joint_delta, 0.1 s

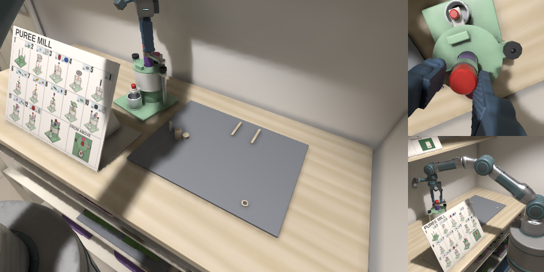R joints -21 50 56 0 73 61, 696 259 212, 1 0 -100, 64 77 0, 36. Torso joints 234. Base. Camera 113 -322 546, 64 36 -68, 54 -84 6

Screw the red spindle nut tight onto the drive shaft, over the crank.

R493485523501492264508 B500500500
